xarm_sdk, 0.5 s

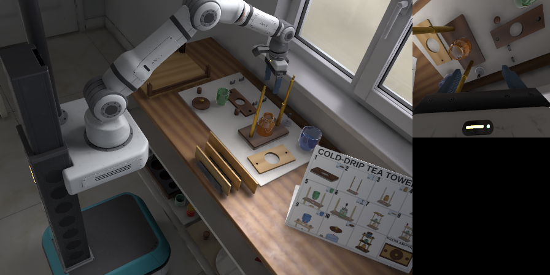R 718 -71 969, 0 -10 -100, 33 94 -9, 86. Base. Camera -242 -906 1884, 44 54 -71, 84 -53 11
arm.set_servo_cartesian([717.6, -71.3, 968.7, -174.8, 1.9, 160.7])
arm.set_gripper_position(666)
base.move(0.0, 0.0, 0.0)

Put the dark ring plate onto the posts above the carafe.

arm.set_servo_cartesian([714.9, -50.3, 941.8, -173.6, -0.5, 182.8])
base.move(0.1, 0.0, 0.0)
